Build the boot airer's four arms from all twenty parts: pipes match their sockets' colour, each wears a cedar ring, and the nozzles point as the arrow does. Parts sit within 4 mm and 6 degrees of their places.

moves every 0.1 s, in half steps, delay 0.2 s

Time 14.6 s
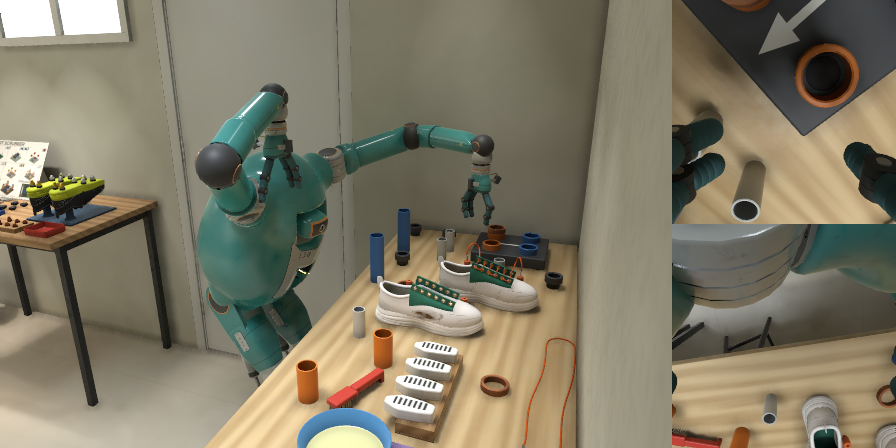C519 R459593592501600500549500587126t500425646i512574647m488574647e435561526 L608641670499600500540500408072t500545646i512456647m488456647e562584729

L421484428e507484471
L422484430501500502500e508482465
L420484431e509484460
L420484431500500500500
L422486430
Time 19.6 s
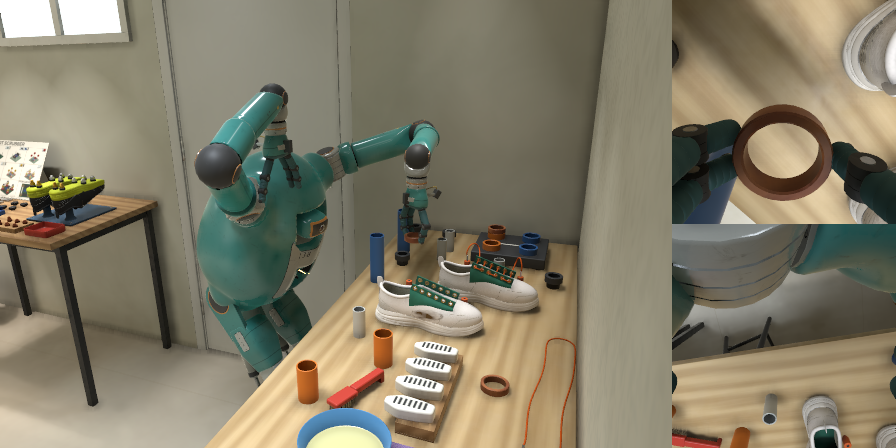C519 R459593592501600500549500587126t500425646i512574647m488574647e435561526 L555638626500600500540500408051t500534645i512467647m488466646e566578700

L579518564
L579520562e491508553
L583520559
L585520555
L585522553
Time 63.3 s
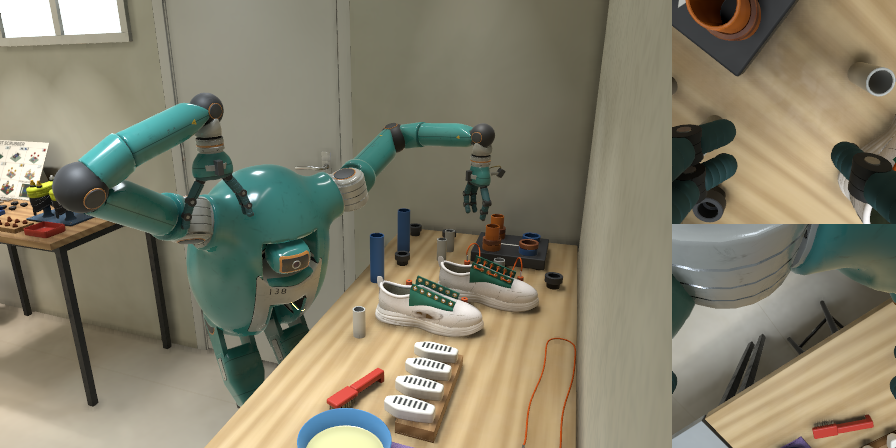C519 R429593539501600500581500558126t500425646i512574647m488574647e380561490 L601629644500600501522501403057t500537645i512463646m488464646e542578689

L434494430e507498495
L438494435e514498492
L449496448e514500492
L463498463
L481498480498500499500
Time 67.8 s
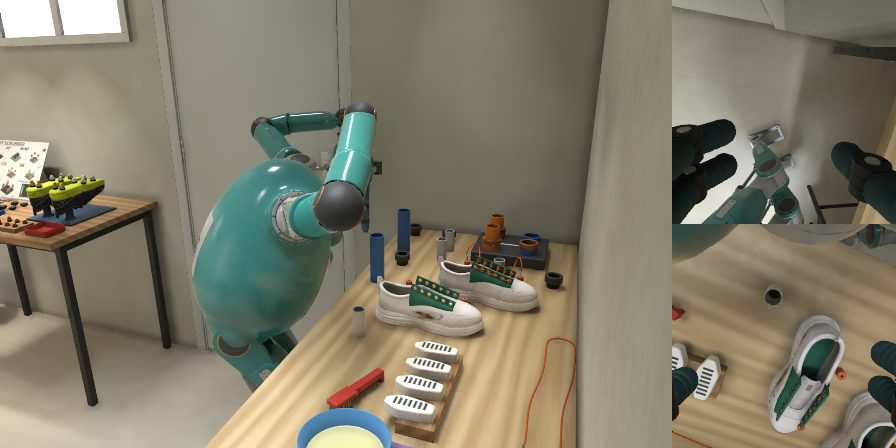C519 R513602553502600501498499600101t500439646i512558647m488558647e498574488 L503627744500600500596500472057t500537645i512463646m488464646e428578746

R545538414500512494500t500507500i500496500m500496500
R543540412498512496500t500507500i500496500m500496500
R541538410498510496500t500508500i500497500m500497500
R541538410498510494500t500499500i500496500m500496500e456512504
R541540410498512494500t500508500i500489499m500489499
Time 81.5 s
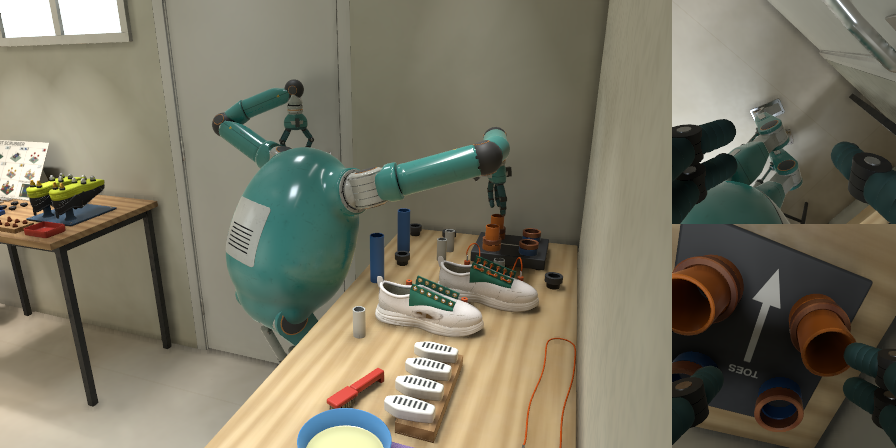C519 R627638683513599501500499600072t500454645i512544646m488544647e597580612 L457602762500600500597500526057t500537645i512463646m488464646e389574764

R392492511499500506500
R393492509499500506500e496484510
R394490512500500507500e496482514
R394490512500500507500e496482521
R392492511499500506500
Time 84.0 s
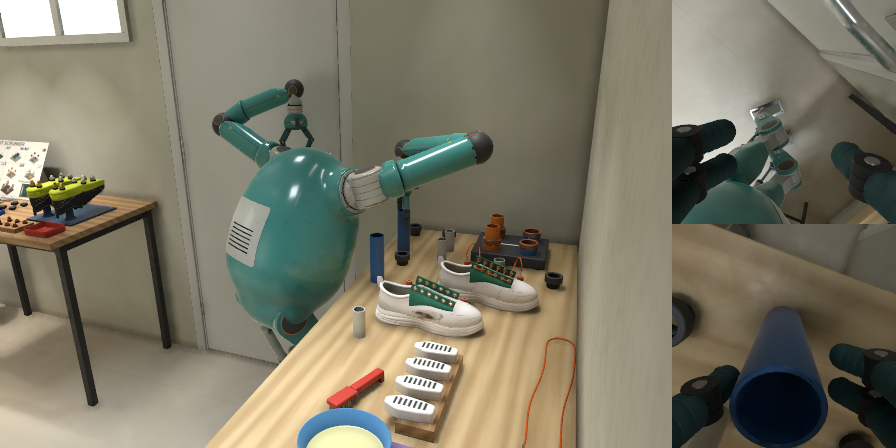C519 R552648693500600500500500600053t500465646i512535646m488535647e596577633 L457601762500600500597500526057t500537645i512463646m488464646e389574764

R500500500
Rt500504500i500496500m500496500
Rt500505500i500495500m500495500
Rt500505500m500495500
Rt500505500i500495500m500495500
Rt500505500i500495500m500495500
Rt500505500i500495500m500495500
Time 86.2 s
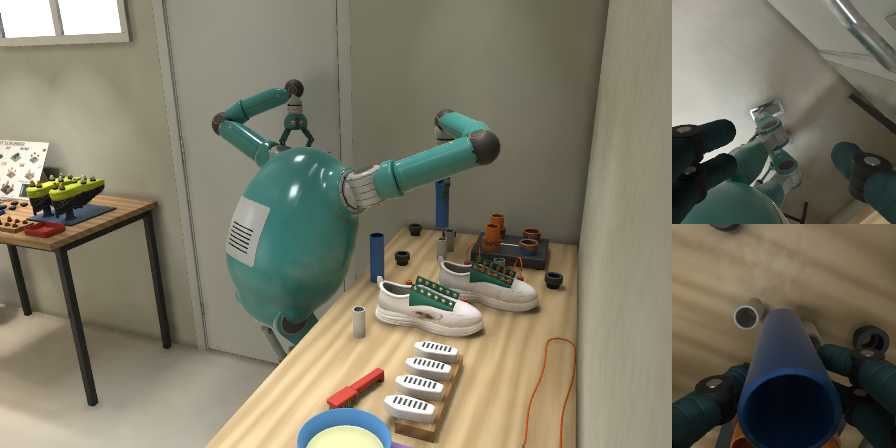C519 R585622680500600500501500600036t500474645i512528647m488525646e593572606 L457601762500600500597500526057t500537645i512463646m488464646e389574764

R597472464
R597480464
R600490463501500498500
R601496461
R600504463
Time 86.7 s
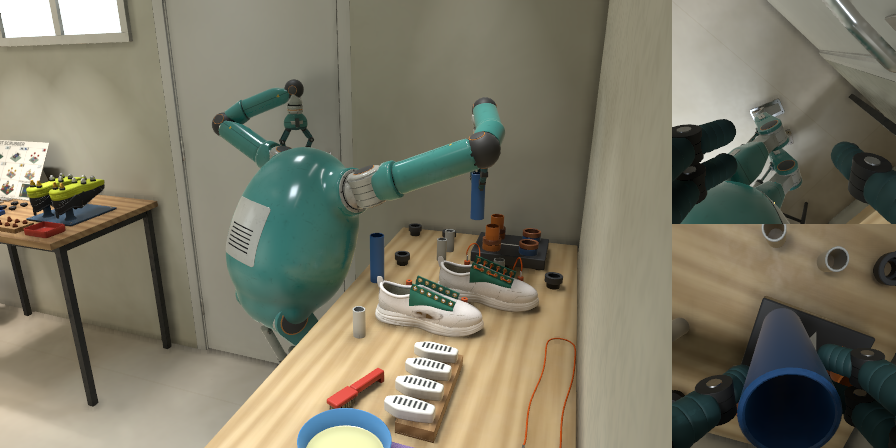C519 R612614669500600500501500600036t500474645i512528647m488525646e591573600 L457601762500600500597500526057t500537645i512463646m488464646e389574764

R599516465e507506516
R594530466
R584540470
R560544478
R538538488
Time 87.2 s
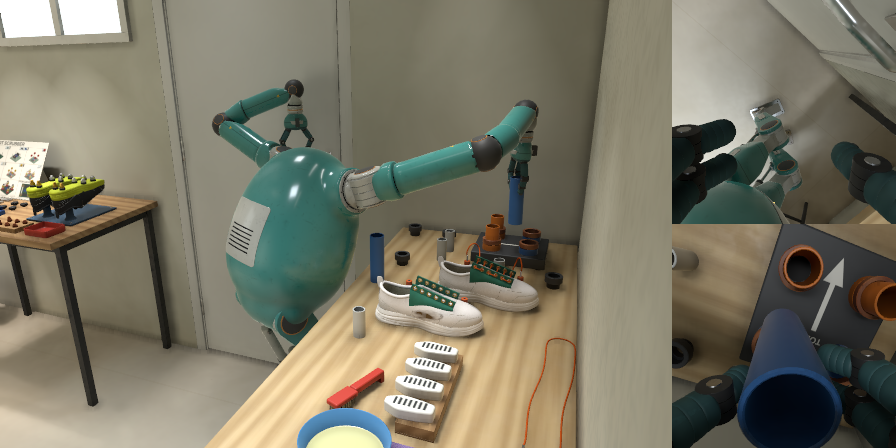C519 R639616659499600500501500600036t500474645i512528647m488525646e593576603 L457601762500600500597500525057t500537645i512463646m488464646e389574764

R517520496
R503506499
hold
R500500500
R501502498
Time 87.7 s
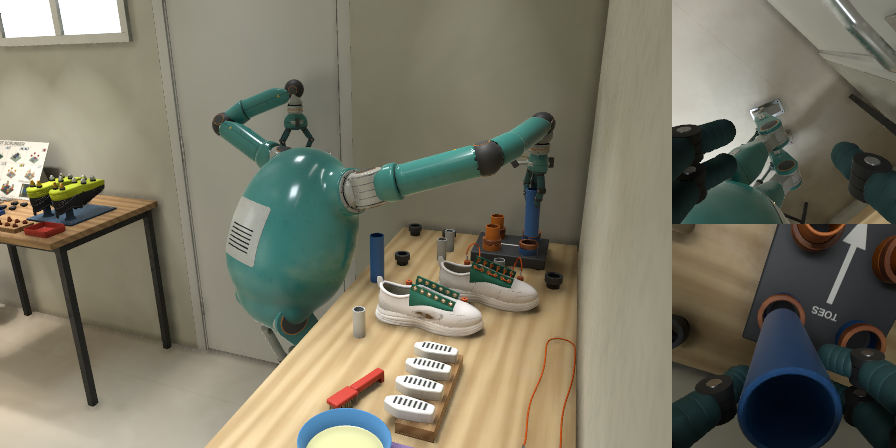C519 R649624655500600500501500600036t500474645i512528647m488525646e595579605 L457601762500600500597500526057t500537645i512463646m488464646e389574764

R500510496503500502500
R500518493507500504500
R500522493
R499522497502500501500
R500522500
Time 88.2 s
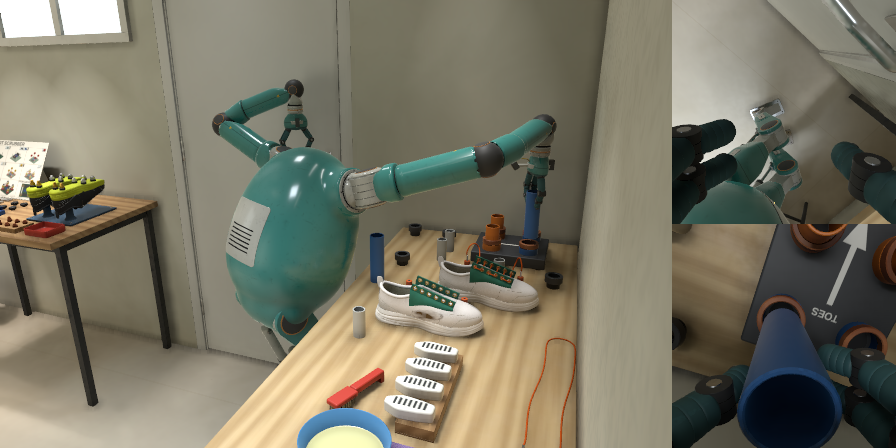C519 R649626654499600502501498600036t500474645i512528647m488525646e595580603 L457601762500600500597500525057t500537645i512463646m488464646e389574764

R500524500
R500522500
R500522500
R500524500
R500526500
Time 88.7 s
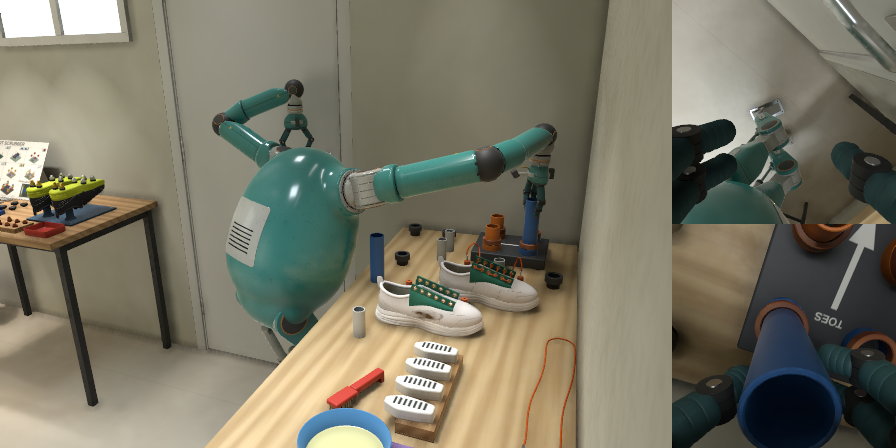C519 R649633654498600503501497600036t500474645i512528647m488525646e595582602 L457601762500600500597500526057t500537645i512463646m488464646e389574764

R500526500
R500522500
R500512500
hold
hold
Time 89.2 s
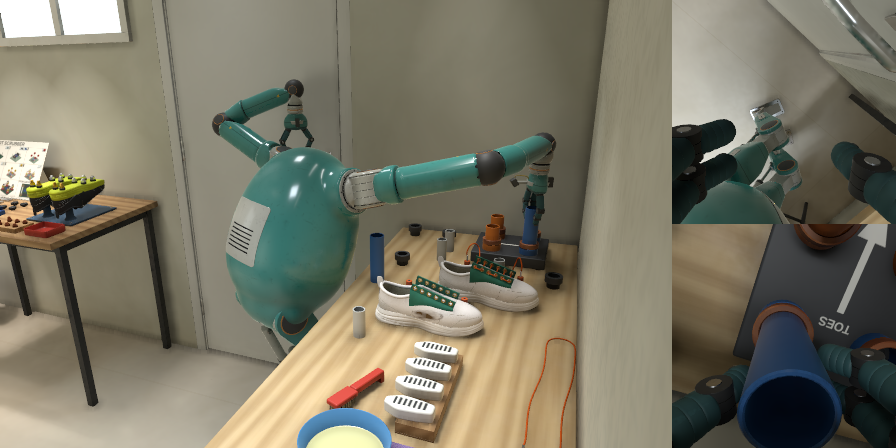C519 R649640654498600503500497600036t500474645i512528647m488525646e595585601 L457601762500600500597500526057t500537645i512463646m488464646e389574764

Rt500507498i500494499m500495499
R500502500500498500500t500499500i500499500m500499500
Rt500498500i500502500m500502500
R501502498499500502500t500497500i500503500m500503500
Rt500497500i500504500m500504500
R500496500t500492500i500508500m500508500
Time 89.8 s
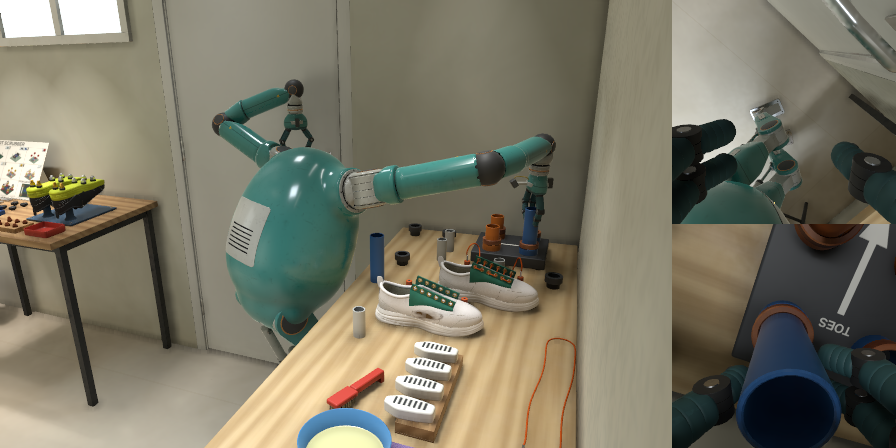C519 R649640654498600503500497600038t500472646i512528647m488526647e595585601 L457601762500600500597500526057t500537645i512463646m488464646e389574764

R500474500t500489500i500511500m500512500e496486502
R499450502i500509500e496476507
R493428507t500494500i500504500
R482418517i500501500
R461438537500492500500
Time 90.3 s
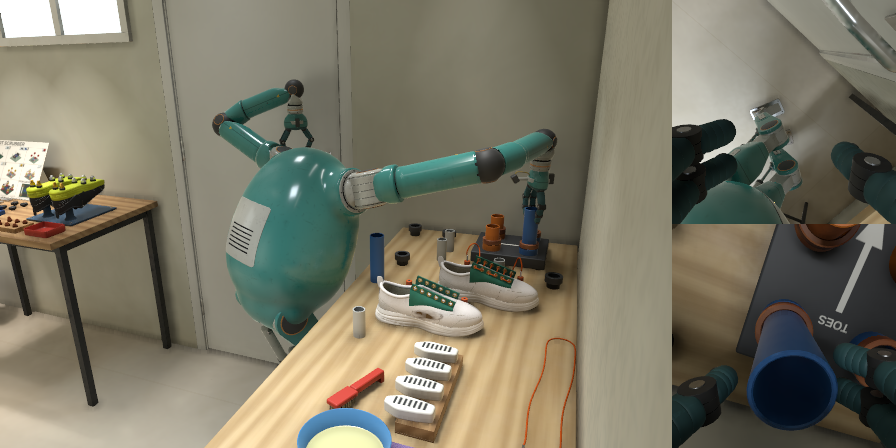C519 R649634654498600503500497600059t500462646i512539647m488537647e595582602 L457601762500600500597500526057t500537645i512463646m488464646e389574764

R438468558500484500500
R429496569498482499500
R429512569498482499500e502496515
R429528566500482500500e504500517
R430534565500484500500e505502522
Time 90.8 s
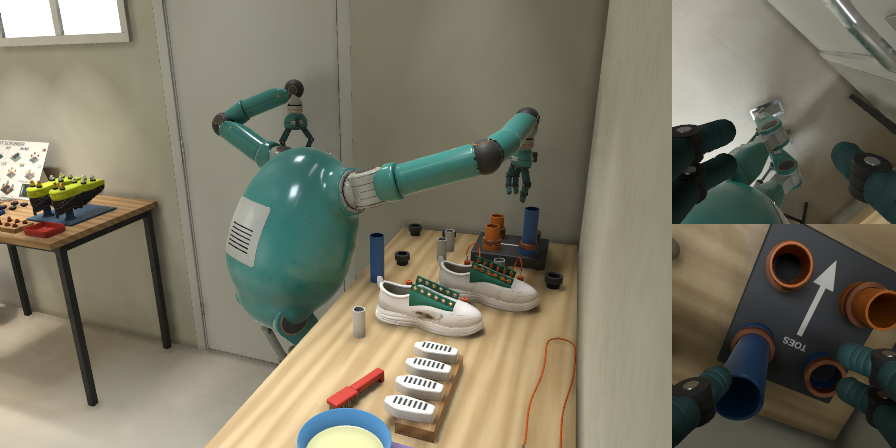C519 R637622666498600502491498600063t500459646i512540647m488540647e594578605 L457601762500600500597500526057t500537645i512463646m488464646e389574764

R431540566500484500500e507506528
R431540566500484500500e507506535
R431540566500486500500
R432538564500484500500
R432538564500484500500
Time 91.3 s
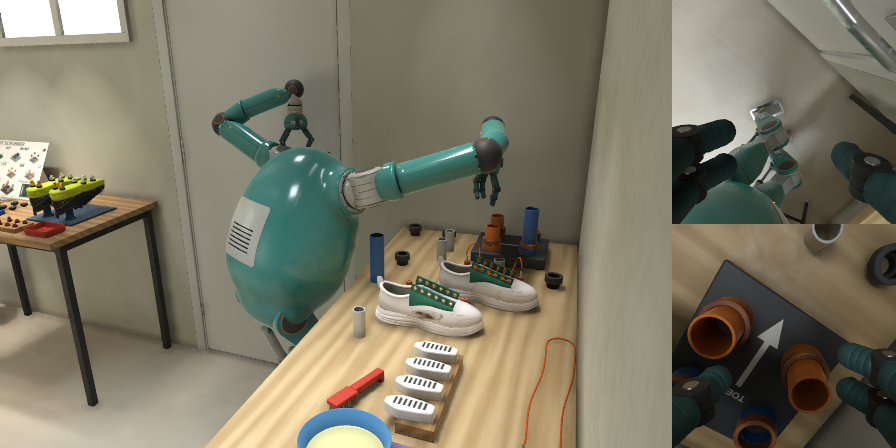C519 R617631684499600501475498597063t500459646i512540647m488540647e596579612 L457602762500600500597500526057t500537645i512463646m488464646e389574764

R431540566500484500500
R431540566502484501500e502510562
R432540564500484500500e497506562
R432538564500484500500
R432538564500484500500
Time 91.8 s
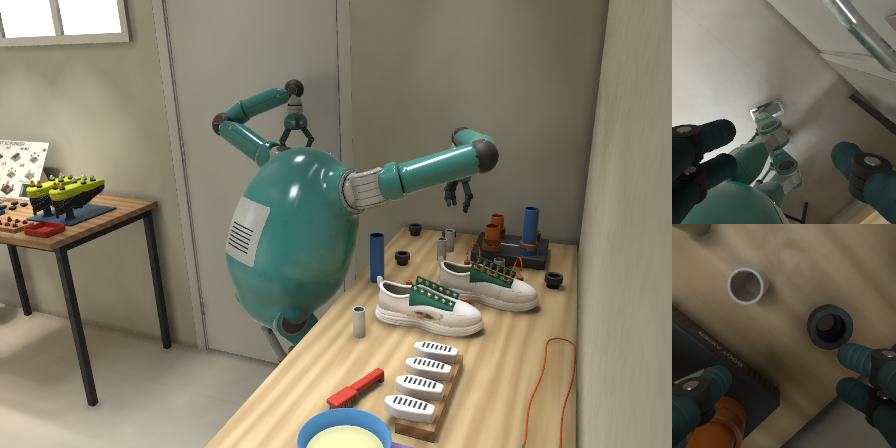C519 R598642703499600501461499592063t500459646i512540647m488540647e598582627 L457601762500600500597500526057t500537645i512463646m488464646e389574764

R432540564500486500500
R434540565501486498500
R434538565501484498500
R437534560500484500500e475516571
R450528547500488500500e476512558
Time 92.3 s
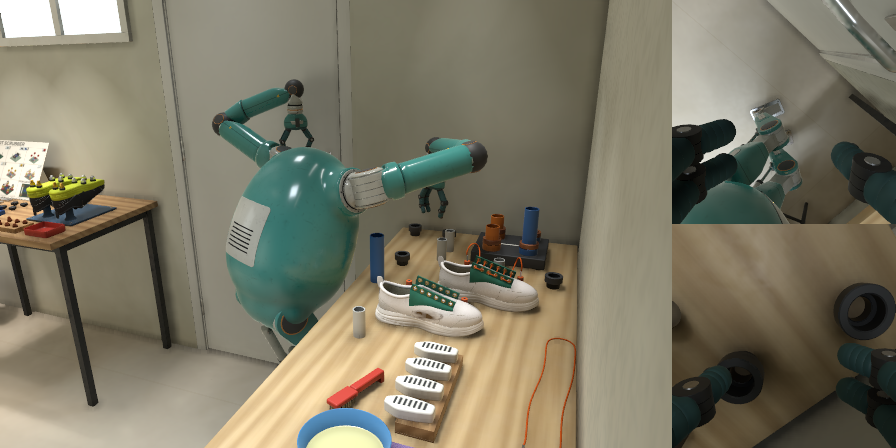C519 R580653721499600500448500585063t500459646i512540647m488540647e595587647 L457601762500600500597500526057t500537645i512463646m488464646e389574764

R465520535500492500500e482508536
R482510517
hold
R500500500
hold
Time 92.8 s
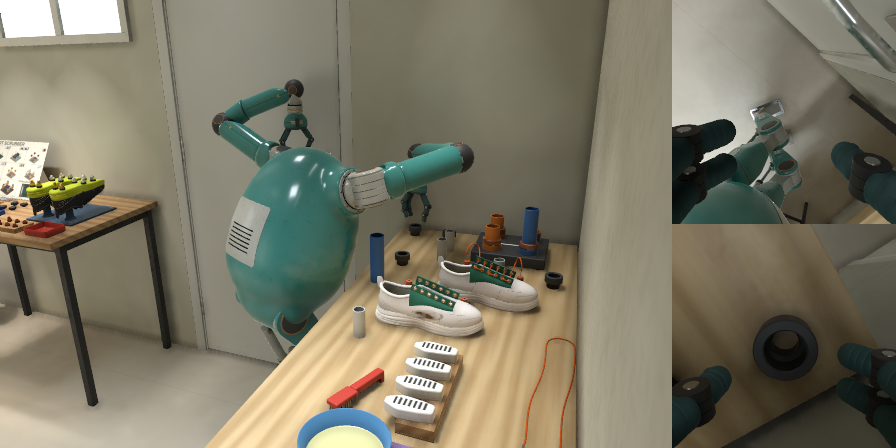C519 R568660732500600500439500580063t500459646i512540647m488540647e589590661 L457601762500600500597500525057t500537645i512463646m488464646e389574764

R498504499t500503500i500497500m500497500
R498522499t500504500
R497544501t500502500
R497552501t500505500i500496500m500496500
R498546499t500499500i500499500m500499500
R500526500t500499500
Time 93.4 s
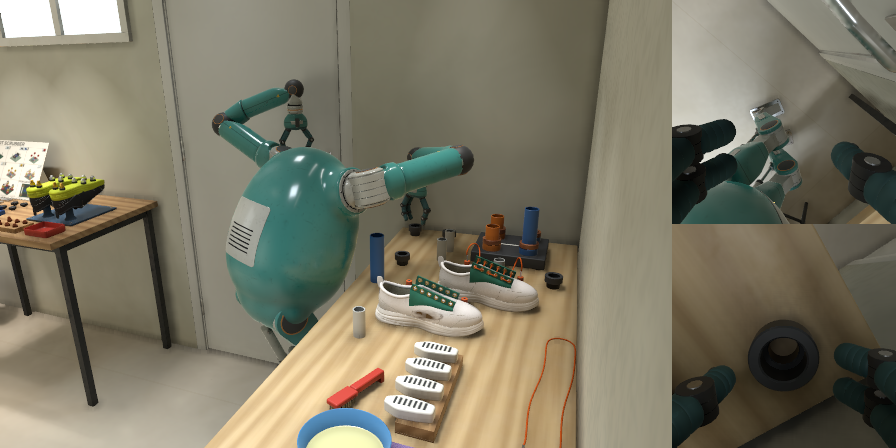C519 R567665732499600500440500580058t500462646i512538647m488537647e590593662 L457601762500600500597500526057t500537645i512463646m488464646e389574764

R500508500t500498500m500501500
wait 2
Rt500504500i500496500m500496500
R500500500500498500500t500505500i500495500m500495500
Rt500505500i500495500m500495500
R500500500500500500500t500505500i500495500m500495500
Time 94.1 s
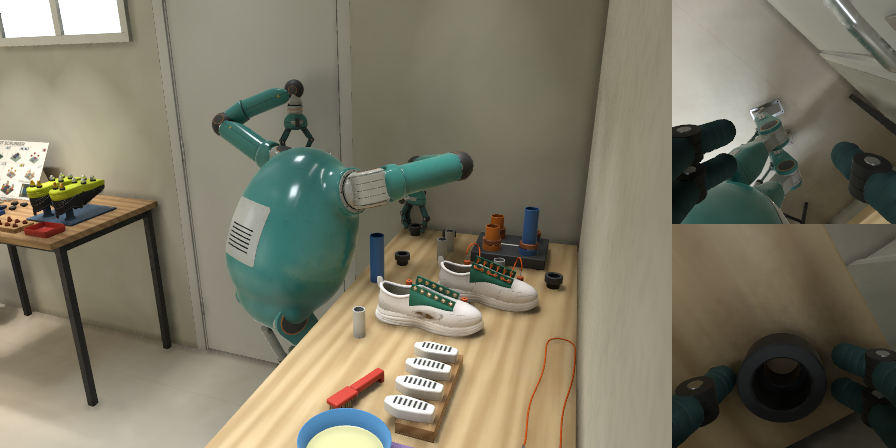C519 R567671732499600500440500580057t500462646i512536647m488536647e590597662 L457601762500600500597500526057t500537645i512463646m488464646e389574764

Rt500505500i500495500m500495500
Rt500505500i500495500m500495500
Rt500500499i500499500m500495500
R501496498t500503499i500498499m500498499
R506478494500502500500t500508498i500494499m500495499
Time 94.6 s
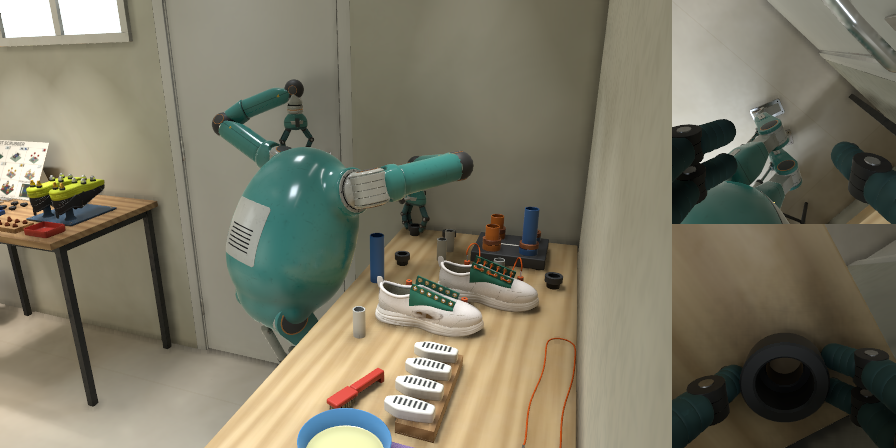C519 R567671732499600500439500579044t500469646i512530647m488529647e590597662 L457601762500600500597500526057t500537645i512463646m488464646e389574764

R516456486t500514497i500490498m500492498
R538448465501506498500t500515497i500489498m500491498e518464455
R559452447500508500500m500490498e525466436
R567452438500510500500i500488497e526468424
R569454434500510500500
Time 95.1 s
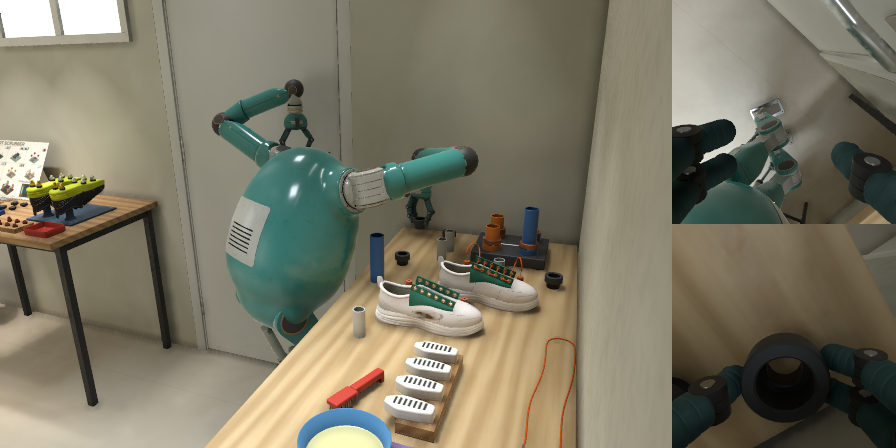C519 R573662727500600500442500581041t500470645i512530647m488528647e592592657 L457601762500600500597500525057t500537645i512463646m488464646e389574764

R569452437500508500500
R568454436499508502500
R569452434499510502500
R570452435500510500500e503476434
R569454437498510499500e498476438
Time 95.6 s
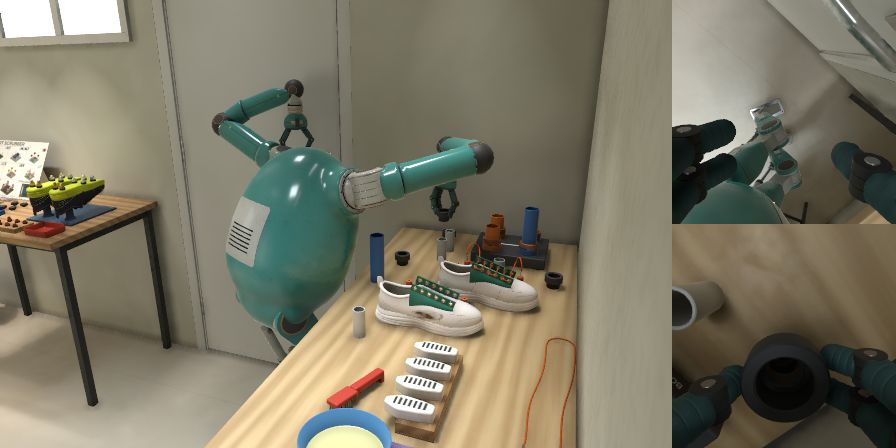C519 R592649709499600501449499586041t500470645i512529647m488528647e597585636 L457601762500600500597500526057t500537645i512463646m488464646e389574764

R569454437498510499500e496482441
R569452437500508500500e494482445
R568454436500508500500
R568452436500510500500
R569454437498510499500
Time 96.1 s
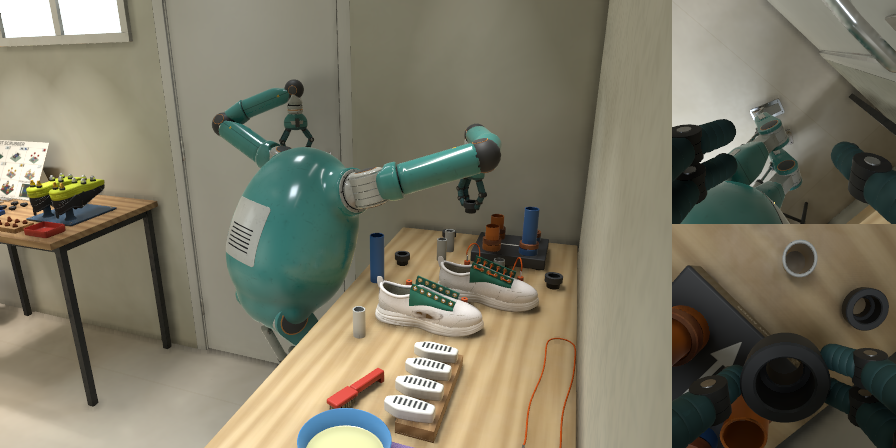C519 R611636691500600501457499590041t500470645i512529647m488528647e597580618 L457601762500600500597500526057t500537645i512463646m488464646e389574764

R569452437498510499500
R569454437500510500500
R570456435500510500500
R570462435498508499500e492490486
R573470435499510497500e495490492
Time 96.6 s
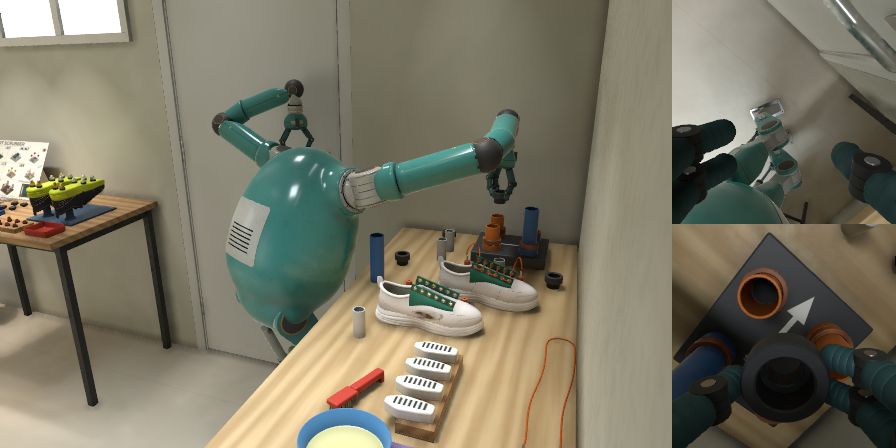C519 R628624674499600501465499594041t500470645i512529647m488528647e595578608 L457601762500600500597500526057t500537645i512463646m488464646e389574764

R569480437501510498500e499496497
R555494449500508500500
R537502466
R519504484498502499500
hold
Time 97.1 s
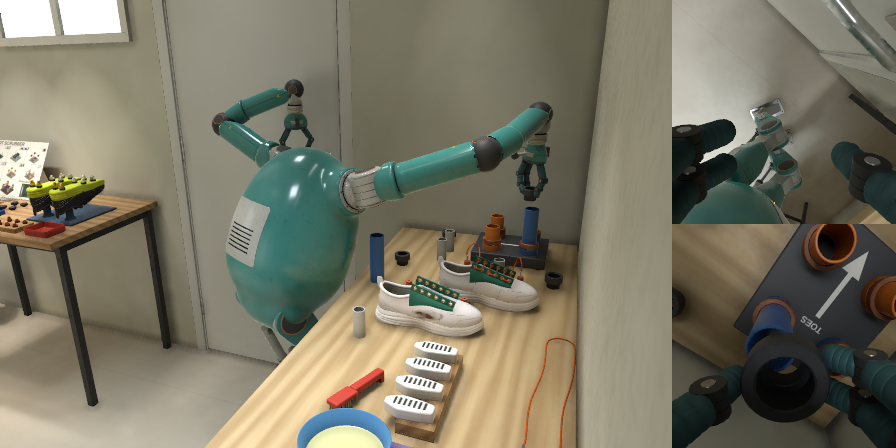C519 R647617656499600501474499597041t500470645i512529647m488528647e594577606 L457601762500600500597500526057t500537645i512463646m488464646e389574764

hold
hold
R497510498
R495522497
R497526498
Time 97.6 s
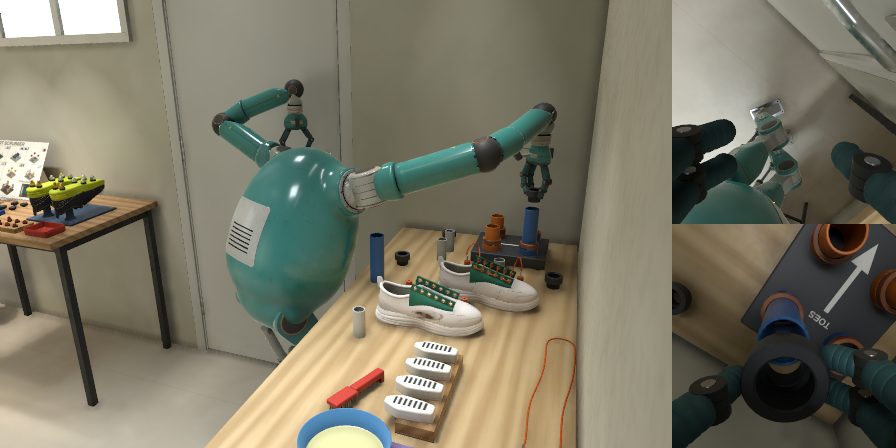C519 R649618655500600500474500597041t500470645i512529647m488528647e595577607 L457601762500600500597500526057t500537645i512463646m488464646e389574764

R498524499499500502500
R500522500
R499522502
R500524500
R500522500
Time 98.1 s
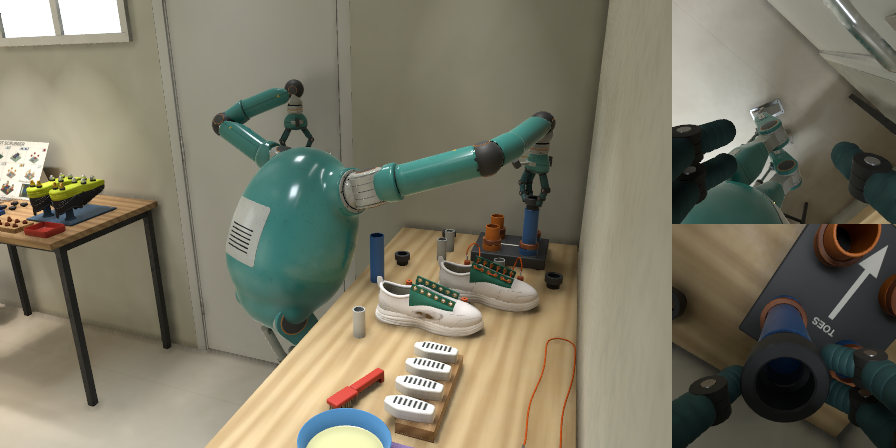C519 R648624655499600500474500597041t500470645i512529647m488528647e595579605 L457601762500600500597500526057t500537645i512463646m488464646e389574764

R500514500
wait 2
Rt500507499i500494499m500495499
Rt500501500i500499500m500499500
Rt500498500i500502500m500502500
Rt500497500i500503500m500503500
Rt500496500i500504500m500504500
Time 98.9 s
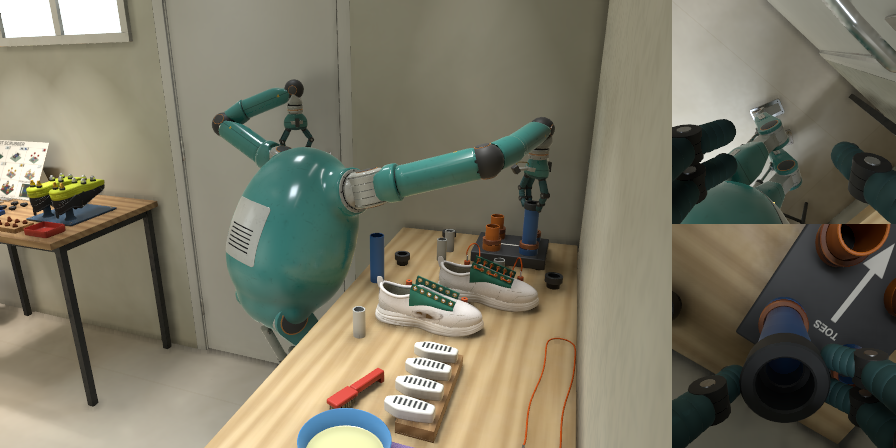C519 R648628654499600500474500597043t500469646i512530647m488529647e595581604 L457601762500600500597500526057t500537645i512463646m488464646e389574764

R500496500t500493500i500507500m500508500
R500476500t500492500i500508500m500509500
R496454502
R472444507e490474494
R446450511
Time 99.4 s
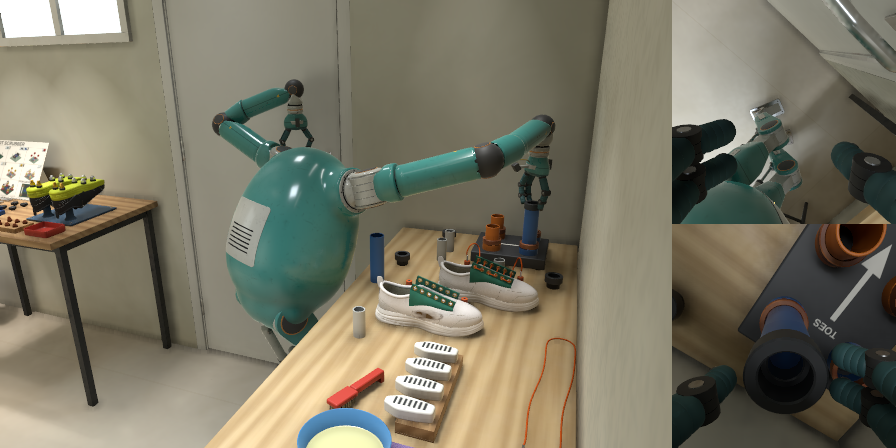C519 R648625654499600500474500597059t500461646i512538647m488537647e595580604 L457601762500600500597500526057t500537645i512463646m488464646e389574764

R423478514
R411512518500500500500
R411536518
R414548518
R415552516
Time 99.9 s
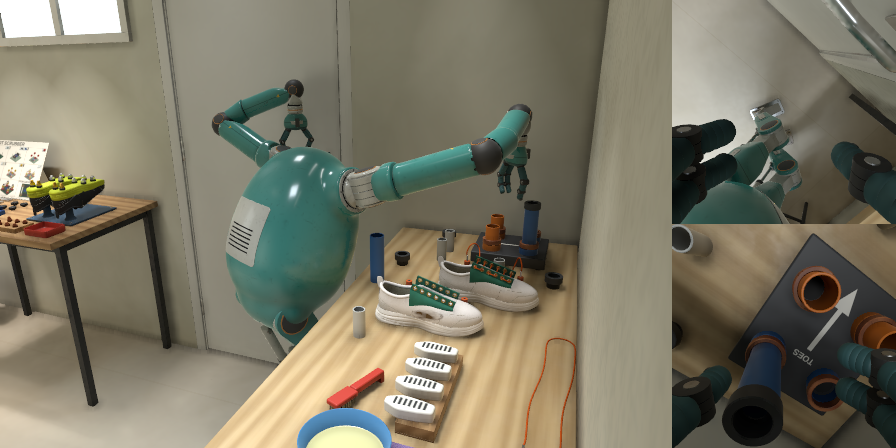C519 R630619659500600500474500597063t500459646i512540647m488539647e592576598 L457602762500600500597500526057t500537645i512463646m488464646e389574764

R417554517
R417554517
R416554519500500500500e497500493
R417552517
R418550518
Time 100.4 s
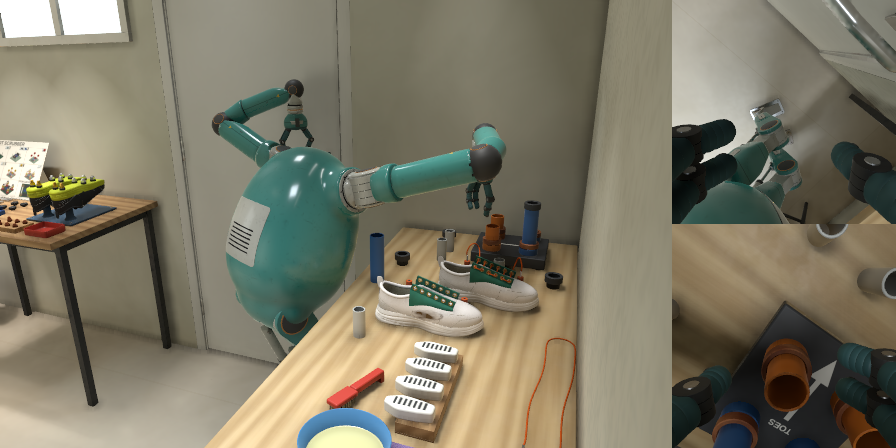C519 R607634664500600500474500597063t500459646i512540647m488539647e590579591 L457601762500600500597500526057t500537645i512463646m488464646e389574764

R421552517
R425550515
R439538512
R457526509
R478514505
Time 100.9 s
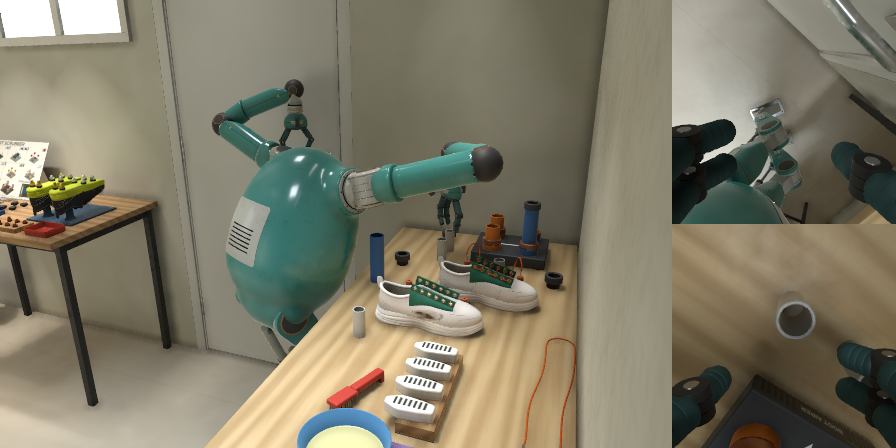C519 R585648668500600500474500597063t500459646i512540647m488539647e591580593 L457601762500600500597500526057t500537645i512463646m488464646e389574764

hold
hold
hold
hold
R500516500t500504500i500496500m500496500
R500534500t500512500i500488500m500489500
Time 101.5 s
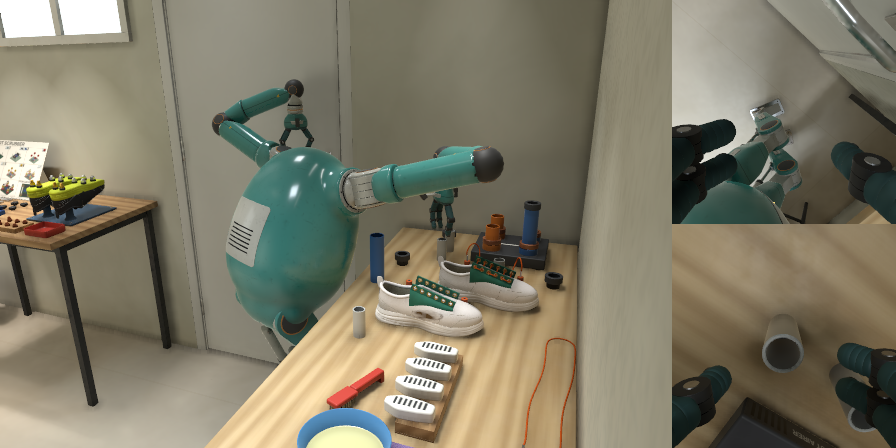C519 R581650669500600500474500597063t500459646i512540647m488539647e593581596 L457601762500600500597500525057t500537645i512463646m488464646e389574764

R500542500t500504500i500497500m500497500
R502542501t500502500i500498500m500498500
R500538500t500502500i500499500m500499500
R500532500t500507499i500494499m500494499
R500518500t500504500i500496500m500497500
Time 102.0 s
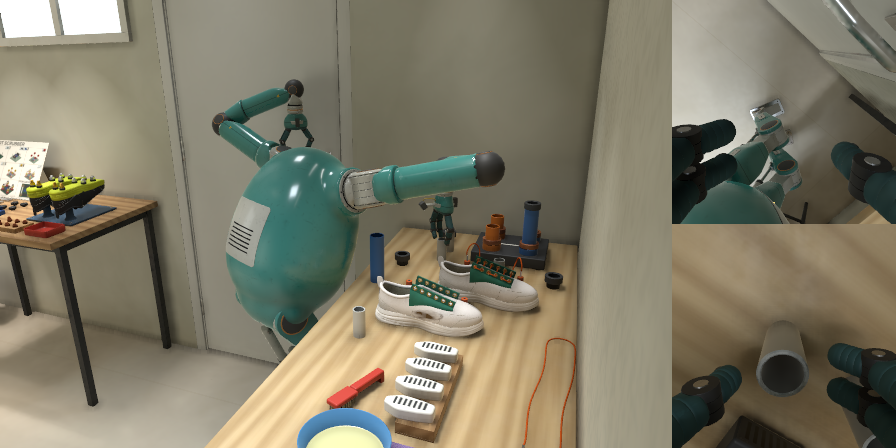C519 R581660669500600500474500597052t500465646i512534647m488534647e594584597 L457601762500600500597500526057t500537645i512463646m488464646e389574764

R500506500i500499500
Rt500506498i500495499m500495499
Rt500501500i500498500m500497500
Rt500504500i500497500
Rt500503501i500496501m500496501
Rm500496500
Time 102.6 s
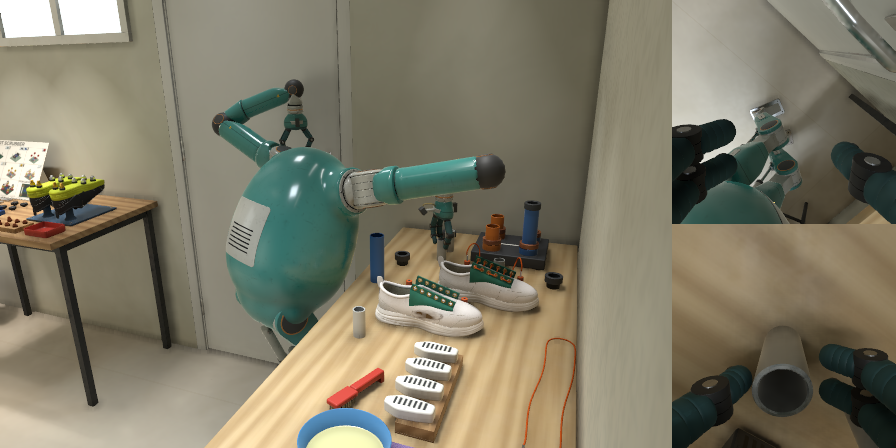C519 R581663669500600500474500597038t500473645i512528646m488528646e595586598 L457601762500600500597500526057t500537645i512463646m488464646e389574764

Rt500505500i500495500m500495500
Rt500505500i500494500m500495500
Rt500505500i500494500m500495500
Rt500505500i500494500m500495500
Rt500499500i500500499m500495500
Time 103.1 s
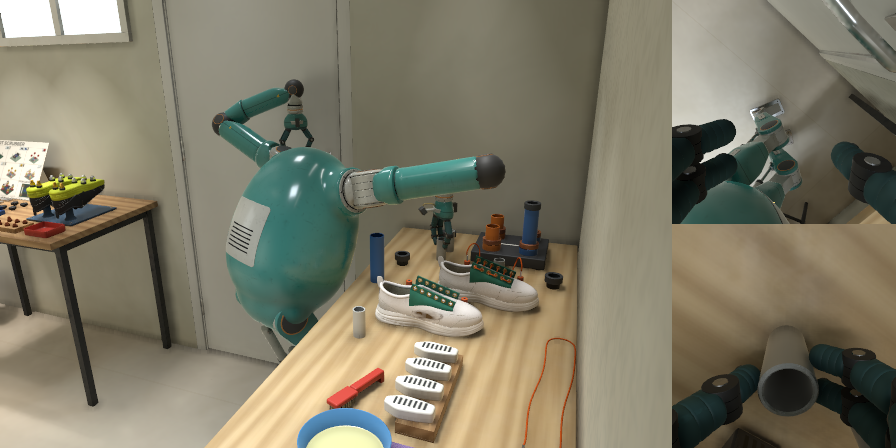C519 R581663669500600500474500597027t500478645i512523647m488522647e594586598 L457601762500600500597500526057t500537645i512463646m488464646e389574764

Rt500504499i500497499m500498500
Rt500509497i500493498m500495498
R502496501t500514495i500490497m500493497
R506476499t500510497i500492498m500494498e494482499
R517450496t500510497i500491498m500493498
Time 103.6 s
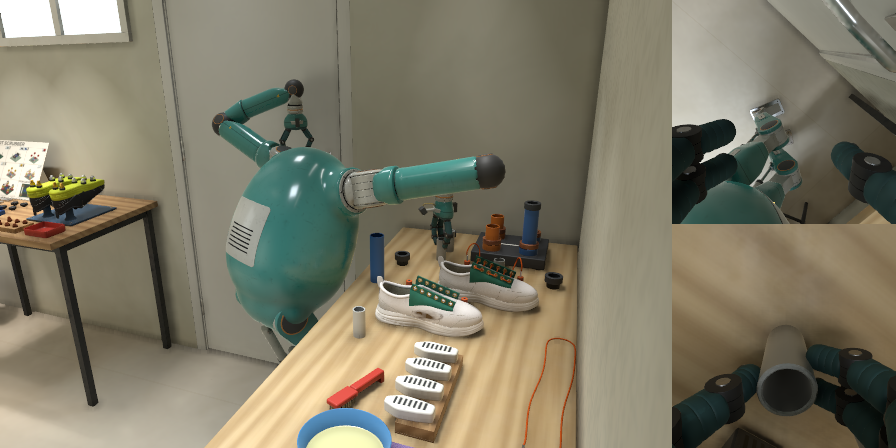C519 R581663669500600500474500597024t500479646i512521647m488520647e594586598 L457601762500600500597500526057t500537645i512463646m488464646e389574764

R537432493
R559426487
R569422486
R572422486
R572422486t500511496i500490497
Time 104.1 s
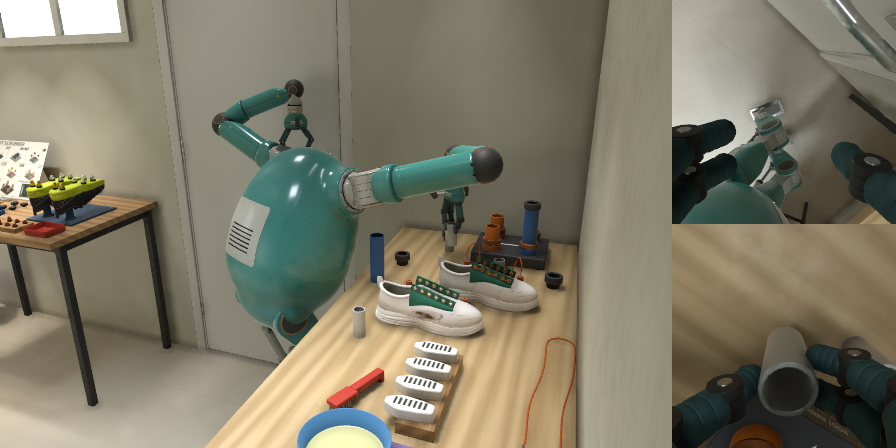C519 R591647667500600501474499597023t500480646i512521647m488520647e591581593 L457601762500600500597500525057t500537645i512463646m488464646e389574764

R574422487m500492498
R577424486
R578428484t500512495i500489496m500491497
R578428484t500513495i500488496e502482520
R578428484m500490497
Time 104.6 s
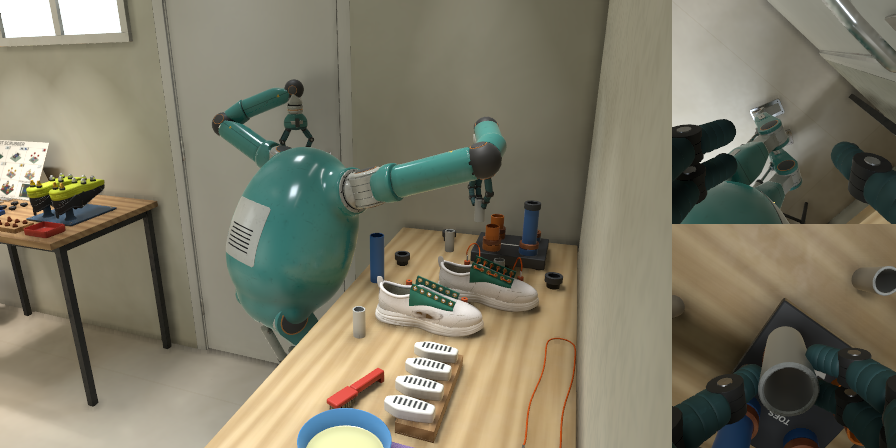C519 R612626663500600500474500597023t500480645i512521647m488520647e590577591 L457601762500600500597500526057t500537645i512463646m488464646e389574764

R580430484
R585438484
R592454484
R592472484
R577488486
